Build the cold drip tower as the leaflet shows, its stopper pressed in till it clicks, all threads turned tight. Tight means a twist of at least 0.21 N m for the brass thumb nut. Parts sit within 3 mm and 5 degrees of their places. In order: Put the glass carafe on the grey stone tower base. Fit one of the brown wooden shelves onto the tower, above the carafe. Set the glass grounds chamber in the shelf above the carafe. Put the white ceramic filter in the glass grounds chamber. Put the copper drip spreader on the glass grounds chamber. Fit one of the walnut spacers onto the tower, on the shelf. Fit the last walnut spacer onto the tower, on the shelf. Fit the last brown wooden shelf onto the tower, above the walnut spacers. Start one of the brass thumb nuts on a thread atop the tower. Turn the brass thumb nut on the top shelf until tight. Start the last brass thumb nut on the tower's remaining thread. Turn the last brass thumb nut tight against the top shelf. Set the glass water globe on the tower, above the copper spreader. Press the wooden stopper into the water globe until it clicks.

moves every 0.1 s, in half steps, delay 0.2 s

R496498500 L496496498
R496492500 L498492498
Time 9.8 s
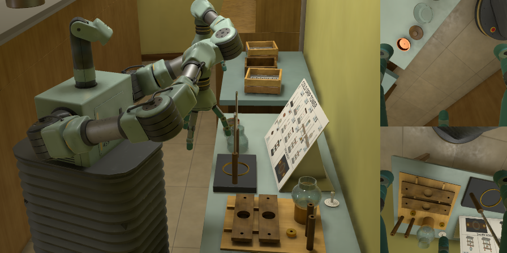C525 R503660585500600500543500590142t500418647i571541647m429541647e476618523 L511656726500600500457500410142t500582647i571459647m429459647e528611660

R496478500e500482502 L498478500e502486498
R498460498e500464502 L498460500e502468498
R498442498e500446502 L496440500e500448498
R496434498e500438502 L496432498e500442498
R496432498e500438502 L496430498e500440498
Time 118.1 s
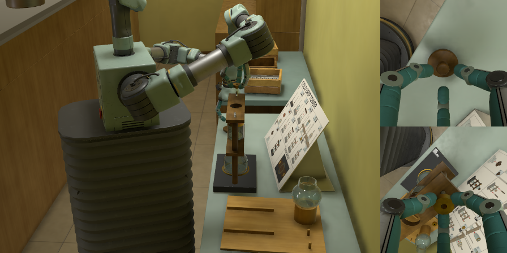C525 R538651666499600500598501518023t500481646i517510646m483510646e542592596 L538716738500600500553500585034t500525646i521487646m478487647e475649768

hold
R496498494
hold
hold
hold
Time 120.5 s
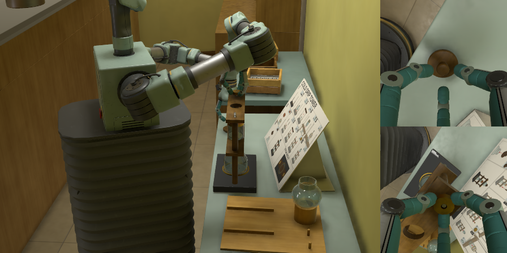C525 R538658666499600500600501493023t500481646i517510646m483510646e544596596 L538716738500600500553500585034t500525646i521487646m478487647e475649768

R498498498500644498500
R498498498500646498500
R498498498500646500500
R498498496500646500500
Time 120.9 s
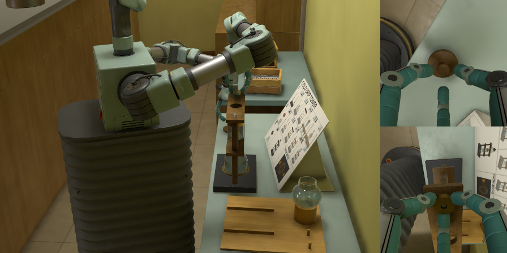C525 R538658666500600500569500427023t500480646i517509646m484510646e545599596 L538716738500600500553500585034t500525646i521487646m478487647e475649768

R498498496500646500500e508526506
R498498496500646500500
R498498496500646500500
R498498496500646500500
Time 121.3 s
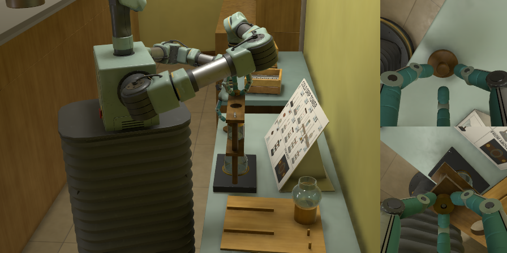C525 R538658666500600500498500400023t500480646i517509646m483510646e546601596 L538716738500600500553500585034t500525646i521487646m478487647e475649768

R498498496500644500500
R498498496500644500500e506530512
R498498496500646500500
R498498496500646500500t501512495i482492490
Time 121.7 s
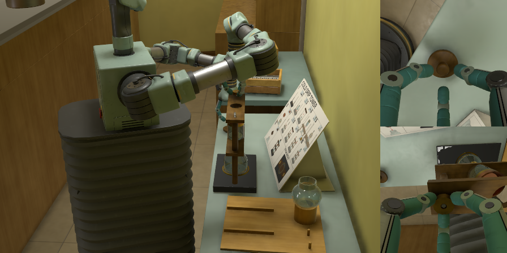C525 R538658666500600500429500430023t500480646i517509646m483510646e547605596 L538716738500600500553500585034t500525646i521487646m478487647e475649768

R498498496500646500500
R498498496500646500500
R496498496498646500500e506538512
R496498496498646500500
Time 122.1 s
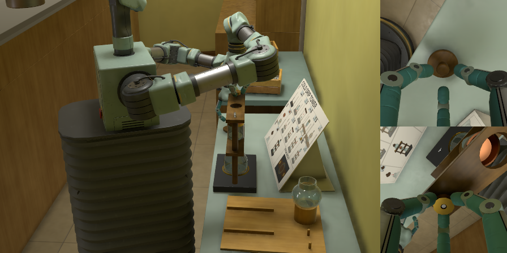C525 R538658666500600500400500500023t500480646i517510646m483510646e548610597 L538716738500600500553500585034t500525646i521487646m478487647e475650768

R496498498500646500500
R496498498500644500500
R496498498500644500500
R498498498500644500500
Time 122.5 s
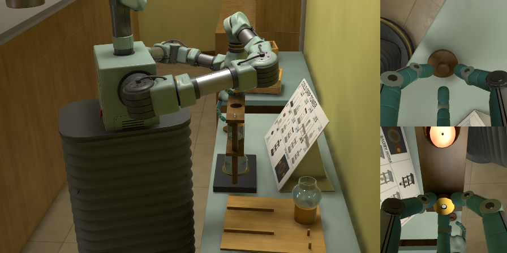C525 R538658666500600500436500576023t500481646i516510646m483510646e549616599 L538716738500600500553500585034t500525646i521487646m478487647e475649768

R498498498500638500500e502526506
R498498498500602500500
R498498498500562500500
hold
